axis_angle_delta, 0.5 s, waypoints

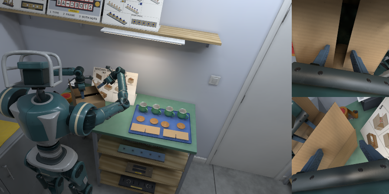R 574 -71 258, -10 72 -69, 99 -1 -16, 98. L 447 37 212, 0 0 -100, -80 -60 0, 56. Base. Camera -604 -640 1104, 80 13 -59, 23 -97 10

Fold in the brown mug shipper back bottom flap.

right position: -1.5 2.0 -4.1; rotation: -0.82 -0.49 0.31 0.2; gripper: 9.8
left position: 0.2 0.0 4.5; rotation: -0.76 -0.63 0.18 4.7; gripper: 2.0
